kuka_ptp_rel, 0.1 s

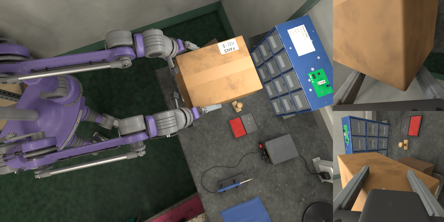R joints -39 42 75 2 35 81, 611 353 364, 53 53 -66, -47 -46 -75, 80. L joints 35 3 87 -1 50 101, 445 520 361, 40 39 -83, -59 -58 -56, 80. Torso joints 289. Camera 507 193 1191, -5 10 -99, 90 43 0

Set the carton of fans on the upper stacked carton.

R: PTP_REL {A1 -1.36, A2 0.65, A3 0.04, A4 -2.36, A5 0.03, A6 2.93}
R: GRIP(80.0)
L: PTP_REL {A1 2.24, A2 0.75, A3 0.36, A4 2.65, A5 0.06, A6 -3.79}
L: GRIP(80.0)
